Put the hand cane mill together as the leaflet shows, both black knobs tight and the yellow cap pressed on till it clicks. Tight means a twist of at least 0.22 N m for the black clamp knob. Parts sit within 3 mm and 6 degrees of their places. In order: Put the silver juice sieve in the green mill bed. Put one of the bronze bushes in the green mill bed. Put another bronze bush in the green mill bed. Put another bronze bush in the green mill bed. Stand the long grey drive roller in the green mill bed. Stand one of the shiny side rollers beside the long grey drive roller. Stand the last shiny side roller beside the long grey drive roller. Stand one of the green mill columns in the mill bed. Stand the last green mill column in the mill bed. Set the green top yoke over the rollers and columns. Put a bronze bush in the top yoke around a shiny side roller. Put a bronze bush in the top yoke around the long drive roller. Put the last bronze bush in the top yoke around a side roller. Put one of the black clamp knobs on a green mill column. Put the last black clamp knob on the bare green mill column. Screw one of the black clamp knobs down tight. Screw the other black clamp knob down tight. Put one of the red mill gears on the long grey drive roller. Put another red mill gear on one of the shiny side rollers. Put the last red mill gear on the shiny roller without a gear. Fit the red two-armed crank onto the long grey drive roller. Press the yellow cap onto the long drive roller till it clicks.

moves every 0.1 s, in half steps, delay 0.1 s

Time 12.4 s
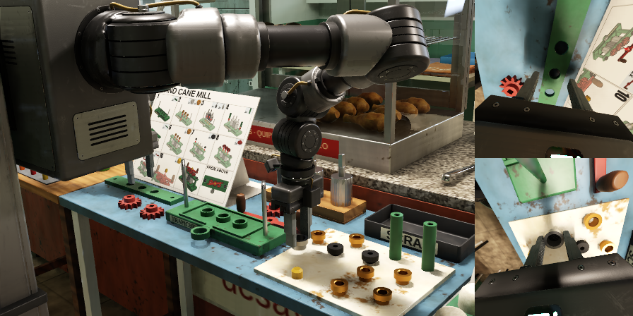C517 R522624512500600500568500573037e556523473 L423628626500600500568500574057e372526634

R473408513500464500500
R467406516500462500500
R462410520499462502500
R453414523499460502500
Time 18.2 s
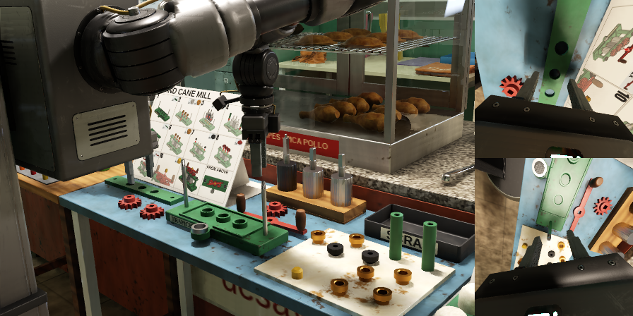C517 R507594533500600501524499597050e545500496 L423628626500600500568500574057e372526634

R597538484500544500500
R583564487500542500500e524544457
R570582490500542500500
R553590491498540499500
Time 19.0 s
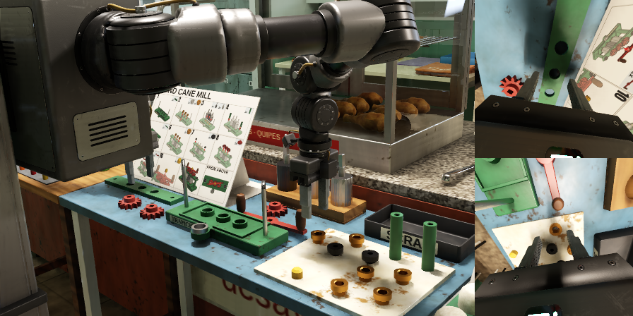C517 R533619528500600500569500572050e554518480 L423628626500600500568500574057e372526634

R503520500
R500506500
hold
hold
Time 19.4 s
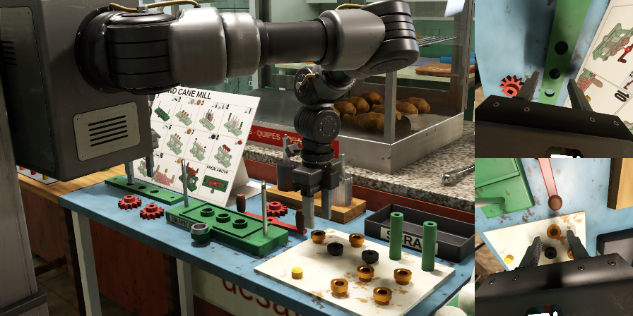C517 R534623528500600500570500572050e554522480 L423628626500600500568500574057e372526634

R500514500
R502528501
R500536500
R500532500500500500491e498514506
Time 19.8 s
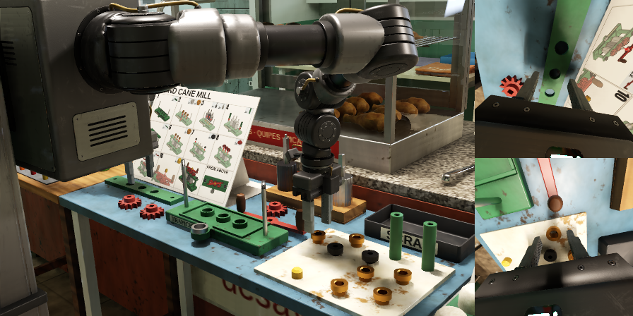C517 R534627528500600500570500572050e554524481 L423628626500600500568500574057e372526634

R500524500
R500516500
hold
hold
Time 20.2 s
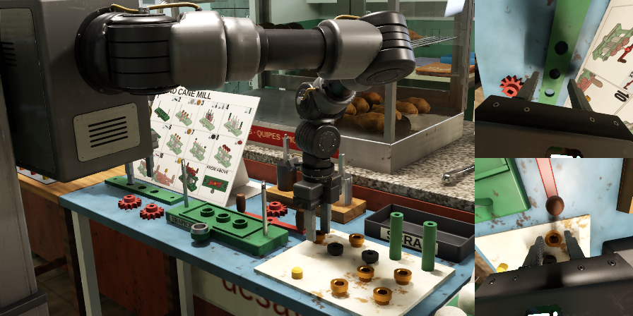C517 R534631528500600500570500572041e553527482 L423628626500600500568500574057e372526634

hold
R500500500500500500460
hold
hold
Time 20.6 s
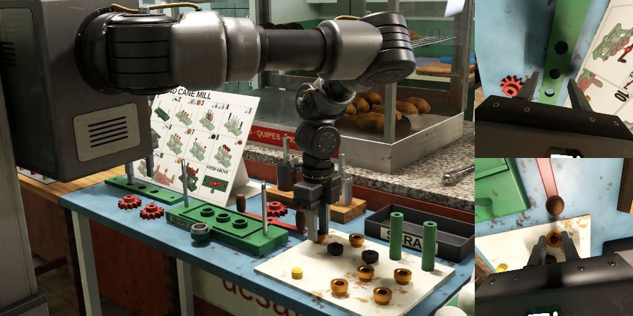C517 R534631528500600500570500572029e553527482 L423628626500600500568500574057e372526634

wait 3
R498490499
R497478500
R493462505
R485448508
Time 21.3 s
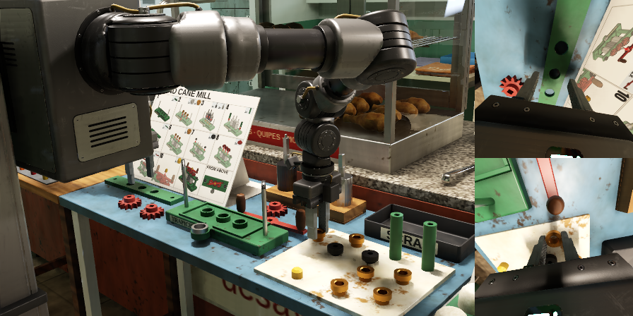C517 R534630528500600500570500572029e554526482 L423628626500600500568500574057e372526634

R474432515
R463418518
R452410525
R445410529e483436535
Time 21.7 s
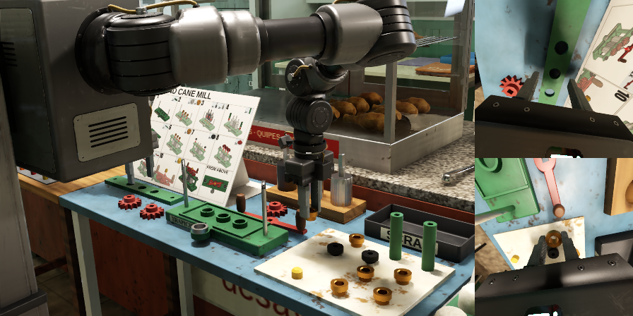C517 R529617531500600501570499572029e553518483 L423628626500600500568500574057e372526634

R434418536e475438547
R425430541e467448559
R412448546e453448575
R407466549e443452583
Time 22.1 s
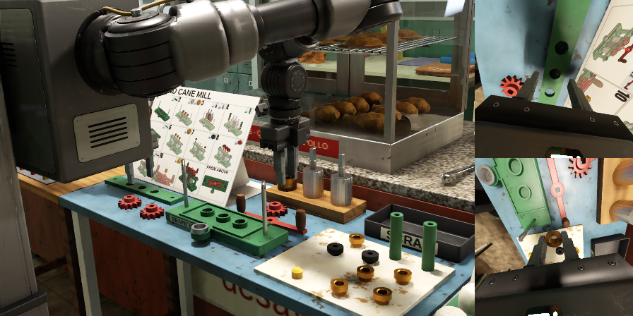C517 R516600538501600500570499572029e548506492 L423628626500600500568500574057e372526634

R404492552e439478588
R404510552
R407534549
R413550548
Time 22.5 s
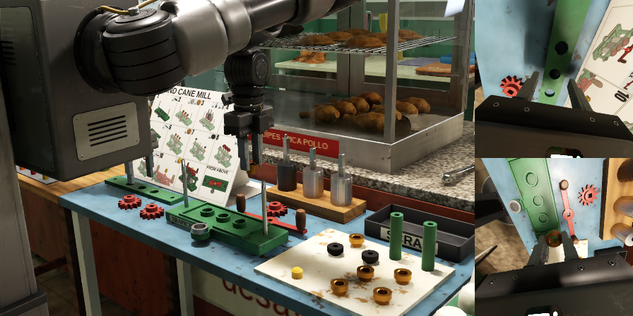C517 R497597548501600500570500572029e536501510 L423628626500600500568500574057e372526634

R419564544
R426568539
R438568531e445554550
R452560525
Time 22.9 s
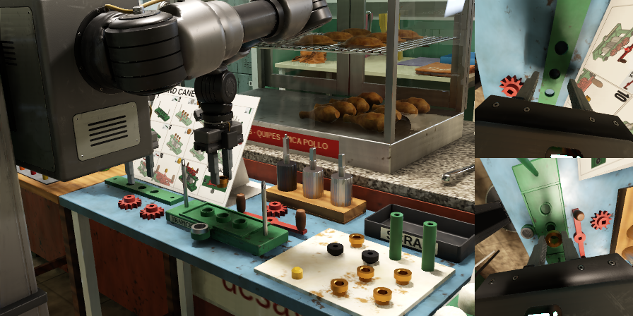C517 R481609557500600500570500572029e524512525 L423628626500600500568500574057e372526634

R467548516e472548523
R480534511
R490518505
hold
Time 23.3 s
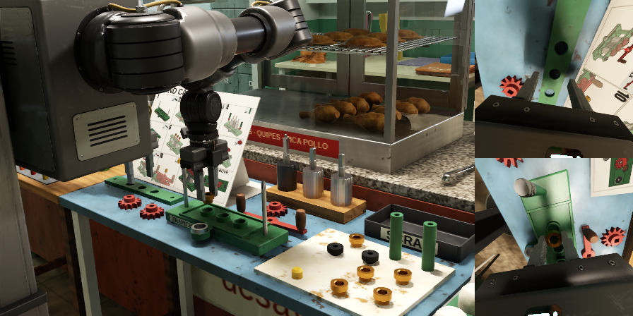C517 R473619561500600500570500572029e517521530 L423628626500600500568500574057e372526634

hold
hold
hold
R500506500
R500514500
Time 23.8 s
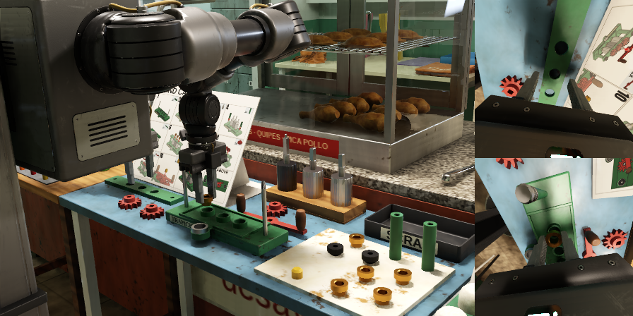C517 R473620561500600500570500572029e516522531 L423628626500600500568500574057e372526634

R500518500
R500516500
R500516500
R500516500
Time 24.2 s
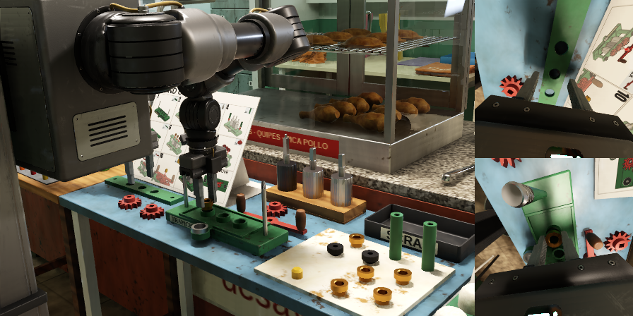C517 R473623561500600500570500572029e516525531 L423628626500600500568500574057e372526634

R501514498
R501510498
R500506500
R500502500
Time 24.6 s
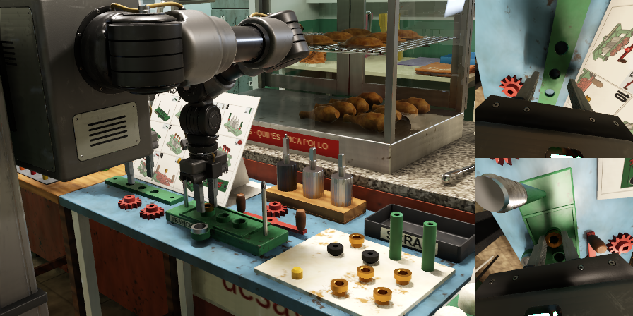C517 R473626561500600500570500572029e516527531 L423628626500600500568500574057e372526634

hold
hold
R500502500500500500514
R500502500500500500513
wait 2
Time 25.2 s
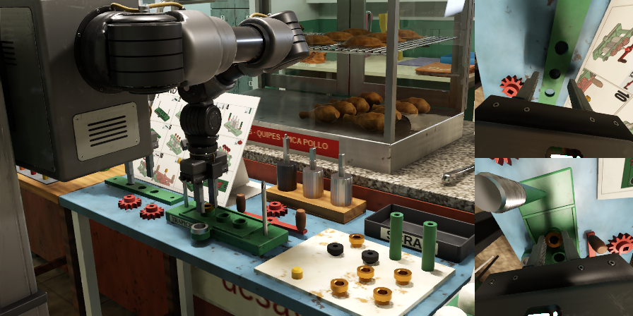C517 R473626561500600500570500572038e516527531 L423628626500600500568500574057e372526634

hold
hold
R498492499
R500480500
R508466497500500500508
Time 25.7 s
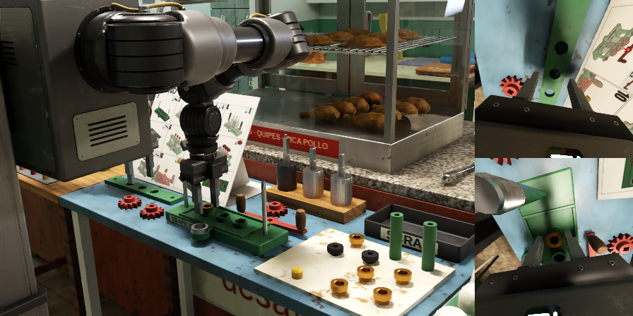C517 R473626561500600500570500572042e516527531 L423628626500600500568500574057e372526634

R519456490
R536442481
R549432474
R565424469
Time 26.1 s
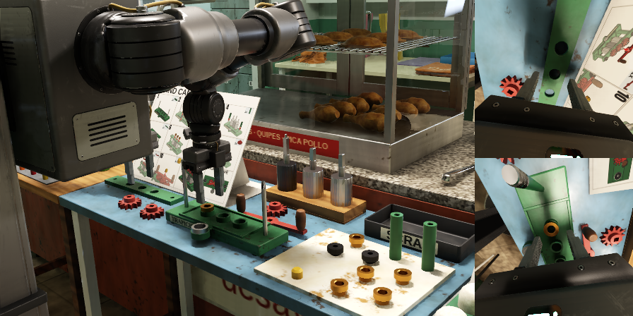C517 R476618560500600500570500572050e520521528 L423628626500600500568500574057e372526634

R571428464e558434442
R580434461
R586442456
R592454456
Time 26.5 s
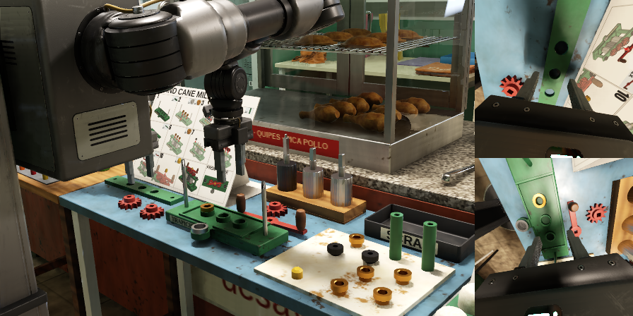C517 R490603553500600501570499572050e532508517 L423628626500600500568500574057e372526634

R596468454
R599482451
R600492449e548488412
R600506449e542496415
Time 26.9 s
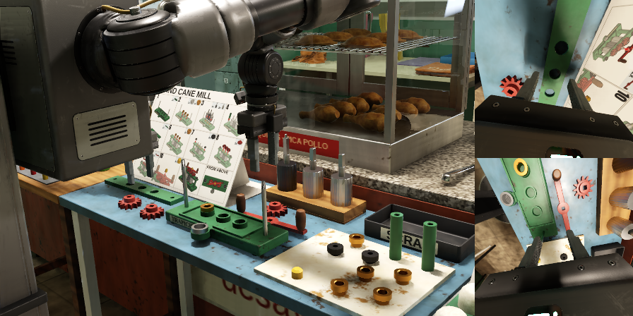C517 R509596543500600500570500572050e544503499 L423628626500600500568500574057e372526634

R599520451
R596534454
R592548456
R587558459
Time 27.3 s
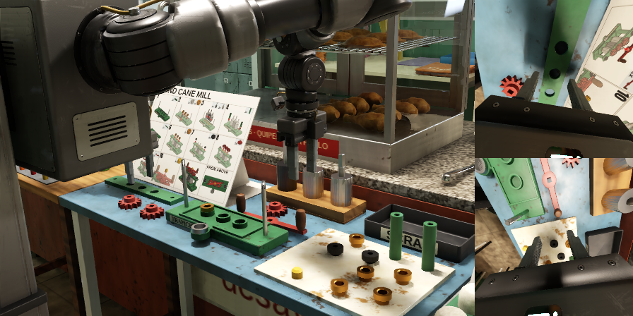C517 R529599533500600500570500572050e552504483 L423628626500600500568500574057e372526634

R580568461
R571572464e512538468
R560572470e510540474
R545562479e507534482
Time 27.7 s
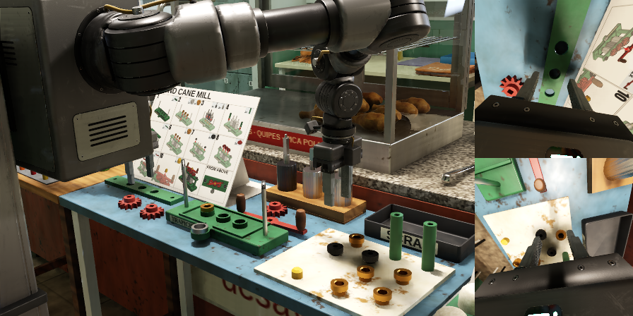C517 R546612525500600500570500572050e556513473 L423628626500600500568500574057e372526634

R533550484
R519530493
R507516495
hold
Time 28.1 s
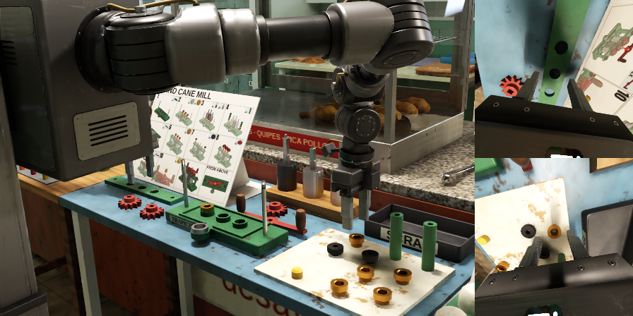C517 R553623522500600500570500572050e556519471 L423628626500600500568500574057e372526634

hold
hold
R500514500
R500528500
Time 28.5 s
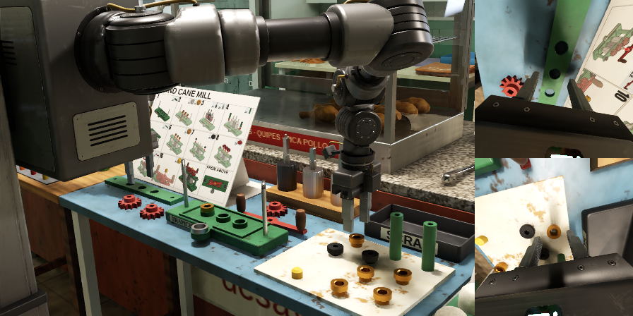C517 R553623522500600500570500572050e556519471 L423628626500600500568500574057e372526634

R500536500
R500532500500500500491
R498524499
R500514500
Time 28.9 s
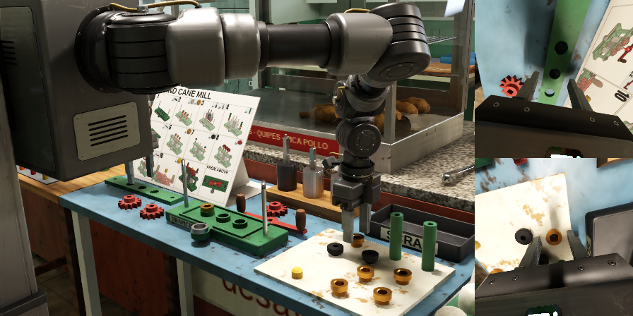C517 R553630522500600500570500572050e556523473 L423628626500600500568500574057e372526634

R500506500
hold
R500500500
R500500500500500500460
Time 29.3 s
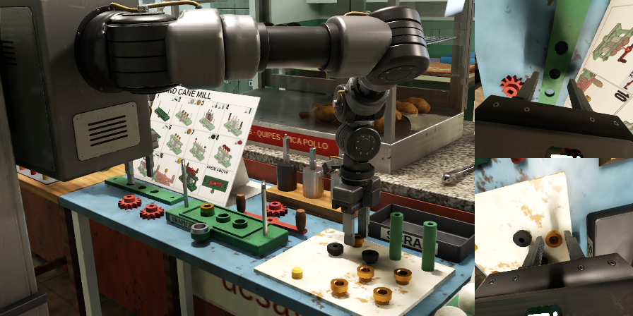C517 R553631522500600500570500572041e556525473 L423628626500600500568500574057e372526634

hold
hold
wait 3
R500490500
R498478499
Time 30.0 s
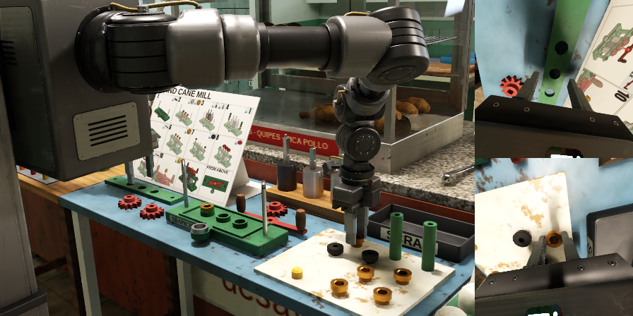C517 R553631522500600500570500572030e556525473 L423628626500600500568500574057e372526634

R494460500
R485446505
R468428515e499452504
R449418522e494448516
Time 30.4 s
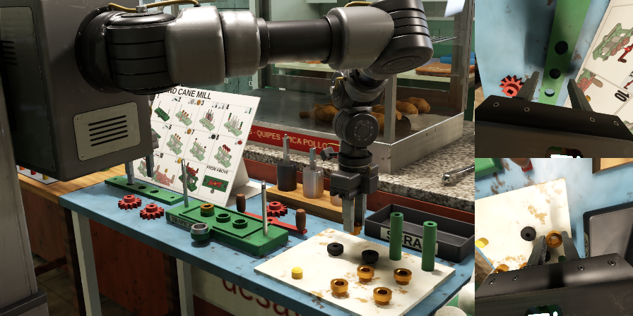C517 R551623523500600500570500572030e556521472 L423628626500600500568500574057e372526634

R432416529e490446526
R420420534e487450536
R412428537e481454549
R405440539e477458557
